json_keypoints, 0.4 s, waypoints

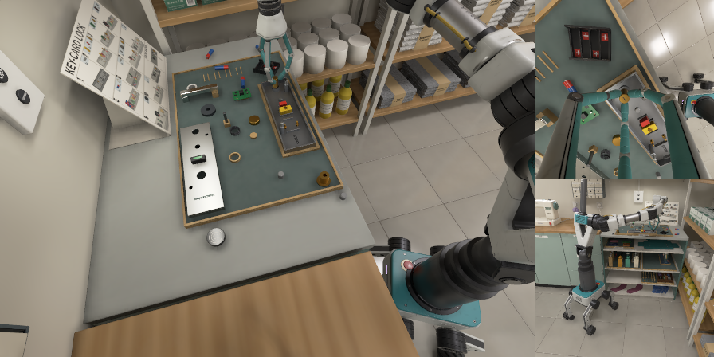R 663 -395 919, -2 1 -100, -82 58 2, 15, tips 0 -14 199, 11 6 199, -13 7 199. Base. Camera 476 307 1466, 19 -50 -84, -97 -24 -7
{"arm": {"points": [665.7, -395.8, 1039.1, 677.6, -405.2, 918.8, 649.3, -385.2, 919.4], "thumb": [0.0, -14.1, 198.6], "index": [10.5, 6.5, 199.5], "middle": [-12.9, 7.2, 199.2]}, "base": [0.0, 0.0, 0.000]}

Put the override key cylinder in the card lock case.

{"arm": {"points": [664.9, -395.3, 1027.6, 671.3, -400.8, 907.5, 654.6, -389.0, 907.8], "thumb": [0.0, -5.0, 195.6], "index": [-4.3, -0.8, 193.5], "middle": [2.1, -0.7, 193.2]}, "base": [0.0, 0.1, 0.000]}
